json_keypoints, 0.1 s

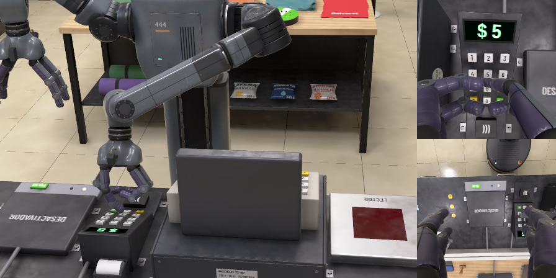R 562 -306 324, 0 0 -100, 0 100 0, 151, tips 22 -87 176, 22 87 176, -22 87 176, -22 -87 176. L 678 -57 71, 34 0 -94, 0 -100 0, 0, tips 0 0 176, 22 -13 130, -22 -13 130, -22 13 130. Camera 2039 436 1009, -87 -16 -47, -16 99 -5
{"right": {"points": [562.2, -306.3, 443.8, 562.1, -391.9, 323.8, 562.1, -220.6, 323.9], "thumb": [22.1, -87.4, 176.0], "index": [22.1, 87.2, 176.1], "middle": [-22.1, 87.2, 176.1], "ring": [-22.1, -87.2, 176.1]}, "left": {"points": [637.2, -56.7, 183.5, 678.3, -66.7, 70.7, 678.2, -46.7, 70.7], "thumb": [0.2, -0.2, 175.9], "index": [22.1, -13.5, 129.7], "middle": [-22.1, -13.1, 129.8], "ring": [-22.1, 13.1, 129.7]}}

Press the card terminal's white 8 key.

{"right": {"points": [561.2, -306.1, 444.4, 561.2, -391.7, 324.4, 561.2, -220.4, 324.4]}, "left": {"points": [615.4, -56.8, 179.9, 656.5, -66.7, 67.2, 656.4, -46.7, 67.2], "thumb": [0.3, 0.1, 176.1], "index": [22.1, -13.3, 129.5], "middle": [-22.1, -13.5, 130.2], "ring": [-22.1, 13.7, 130.3]}}
